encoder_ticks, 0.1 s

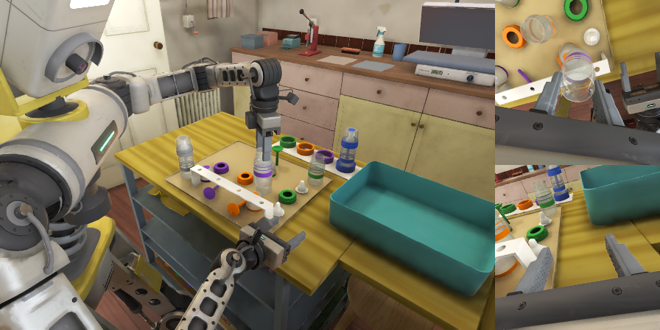R joints 28 27 -68 103 -27 -24 -115, 463 58 60, 71 67 -19, 69 -73 0, 72. L joints 85 49 -73 109 -88 104 72, 417 202 204, -1 1 -100, 21 -98 -1, 41. Torso joints 404. Base. Camera 337 -503 603, 4 85 -53, 100 -6 -2
2361,2350,1279,3223,1736,1773,740,72,3013,2600,1220,3284,1041,3236,2870,41,404,0,0,2048

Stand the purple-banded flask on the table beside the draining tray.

2361,2350,1279,3221,1735,1775,741,72,3031,2492,1191,3176,1018,3219,2828,36,405,0,0,2048
